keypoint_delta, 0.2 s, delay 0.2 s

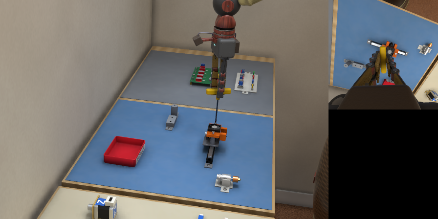R 200 651 1527, 1 100 0, 17 0 -98, 14. Camera 844, 2 43 90, 100 -4 0

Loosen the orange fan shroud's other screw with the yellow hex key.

R500506501499500484499500513
